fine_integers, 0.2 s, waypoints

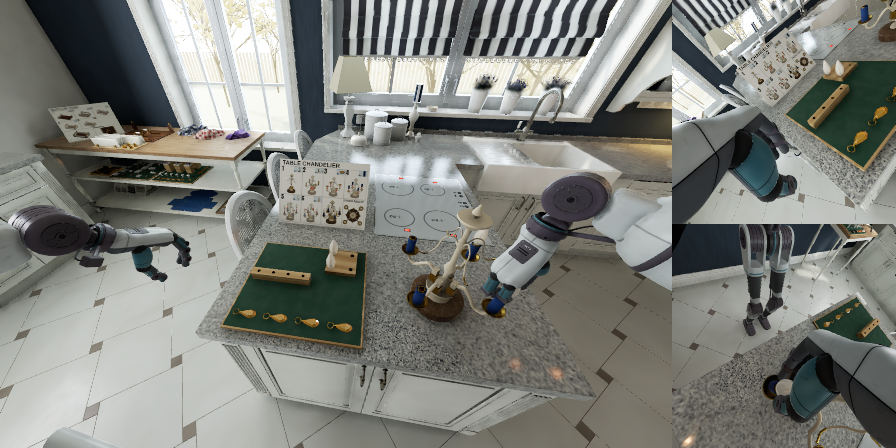R 532 -331 229, 22 -37 -90, -47 77 -43, 27, tips 21 35 153, 30 81 154, 6 83 154. L 427 559 199, 0 0 -100, -97 26 0, 40, tips 22 -28 153, 30 -89 155, 6 -88 155. Base. Head 13 40. Camera 128 19 697, 75 17 -64, 22 -98 0
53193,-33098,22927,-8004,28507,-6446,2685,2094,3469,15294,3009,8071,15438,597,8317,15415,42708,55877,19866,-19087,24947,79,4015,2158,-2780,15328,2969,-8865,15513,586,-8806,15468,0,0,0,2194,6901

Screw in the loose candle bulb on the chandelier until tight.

53186,-33023,22927,-469,30567,-6888,1284,2435,6075,14489,2934,6561,15010,655,7337,15130,42673,55830,19821,-19120,24959,67,3969,2182,-2814,15334,2967,-8870,15511,587,-8812,15464,16,-18,-5,2170,6897
